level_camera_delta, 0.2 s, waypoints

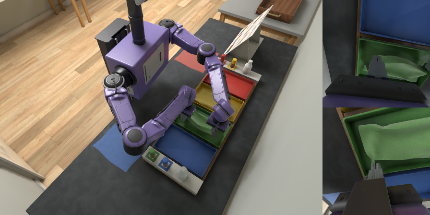R 104 929 556, 1 100 0, 82 0 -58, 1. L 254 912 460, 0 100 0, -82 0 57, 2. Base. Camera 1800, -2 83 56, 100 3 0

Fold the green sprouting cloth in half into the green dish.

R511478518500500500499 L512485507500500500503 B501500500
